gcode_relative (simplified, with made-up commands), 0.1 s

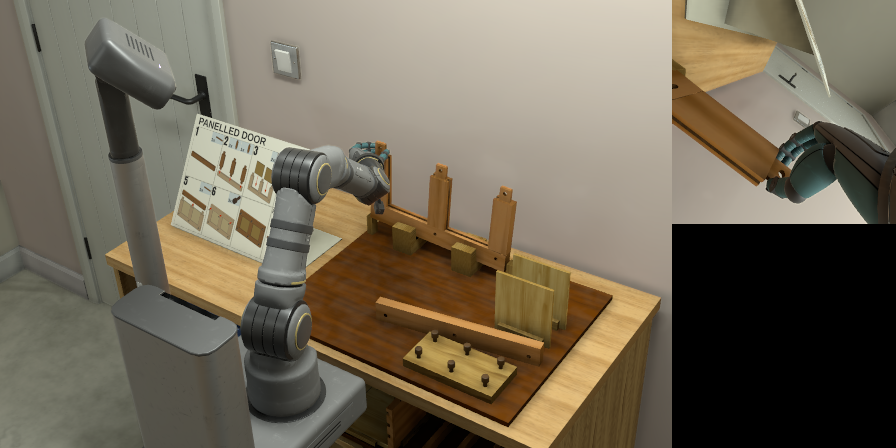R 640 191 241, 98 2 -18, 0 100 8, 19, tips 9 21 104, 19 53 105, 5 53 105. Base. Camera -887 -927 1269, 65 53 -54, 60 -80 -6

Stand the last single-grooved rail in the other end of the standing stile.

G91 G1 X-0.1 Y0.2 Z2.7 A0.0 B0.0 C0.0 S4.6
